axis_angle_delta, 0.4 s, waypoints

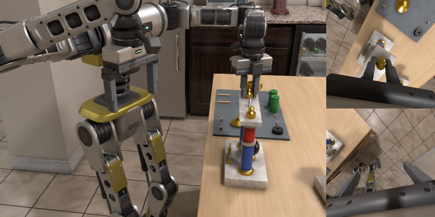R 393 -320 366, 0 0 -100, 0 -100 0, 110. L 450 124 232, 0 0 -100, 63 77 0, 24. Camera 886 -790 668, -59 68 -44, 76 65 -3

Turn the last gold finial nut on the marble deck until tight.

right position: 0.0 0.0 0.0
left position: 0.0 0.0 0.0; rotation: -0.02 -0.01 -1.00 1.2; gripper: 3.7
